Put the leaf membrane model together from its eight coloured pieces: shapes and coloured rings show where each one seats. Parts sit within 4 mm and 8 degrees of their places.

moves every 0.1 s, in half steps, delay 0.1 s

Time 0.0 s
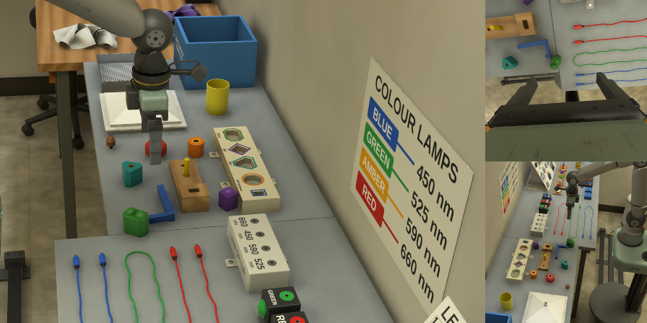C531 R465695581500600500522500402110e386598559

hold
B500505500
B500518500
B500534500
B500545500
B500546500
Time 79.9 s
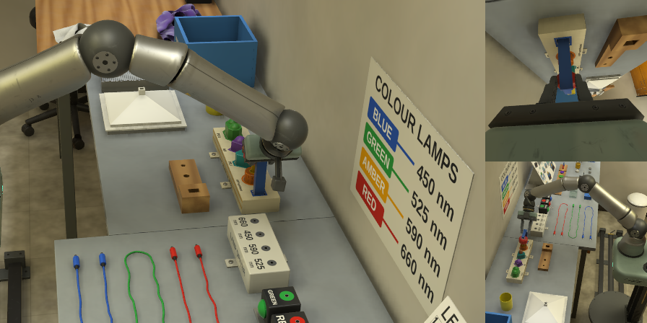C531 R520723622486571569402500480032e447643576

R502482484
R505474476
R504470472
R487458472
R466446476
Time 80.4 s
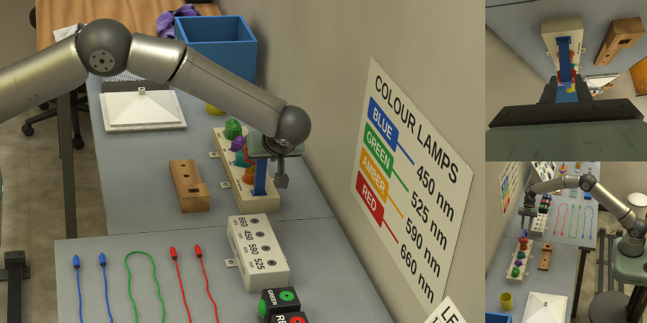C531 R521718617486571569402500480032e446642574

R450444485
R445448494
R451458498
R464472499
R484488498
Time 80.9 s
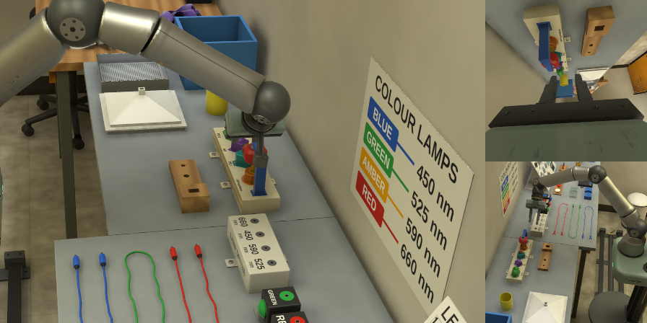C531 R509704613486571569402500480032e434627572

hold
R500500500
R500500500
hold
hold
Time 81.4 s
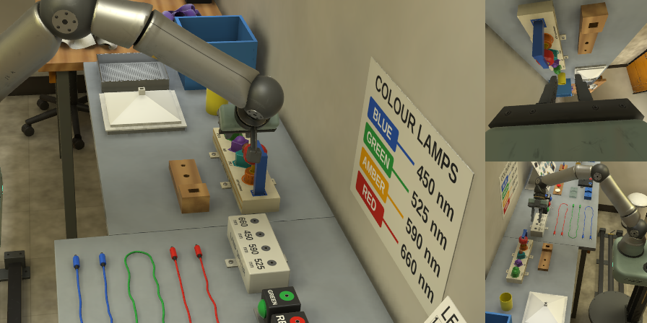C531 R507702613486571569402500480032e432625572

hold
hold
hold
hold
hold
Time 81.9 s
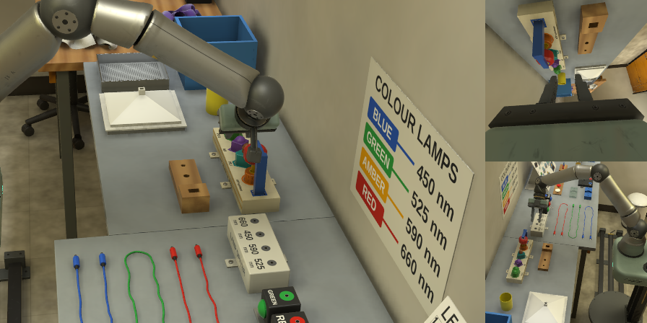C531 R507702613486571569402500480032e432625572

done
